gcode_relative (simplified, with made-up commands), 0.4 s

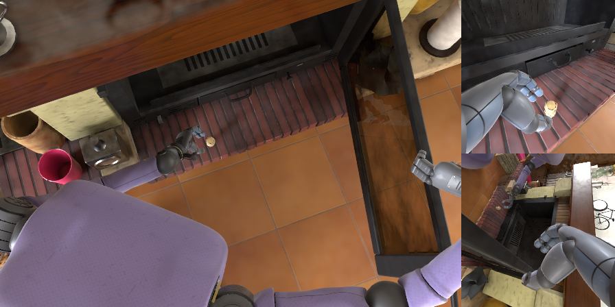R 645 -555 649, 69 10 -71, -13 99 1, 54, tips 17 5 105, 26 75 106, 7 75 106. L 624 20 86, 21 -53 -82, -87 -48 8, 41, tips 17 -12 105, 26 -69 107, 7 -69 107. Camera 299 -204 1615, 21 7 -98, 36 -93 1

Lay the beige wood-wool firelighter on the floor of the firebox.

T1 G91 G1 X0.1 Y0.0 Z0.0
T2 G91 G1 X-5.0 Y-1.9 Z-2.9 A-0.6 B-0.5 C3.1 S44.7
T2 M100 (thumb) 0.3 1.7 0.0
T2 M100 (index) 0.0 -2.2 -0.5
T2 M100 (middle) 0.0 -2.0 0.3
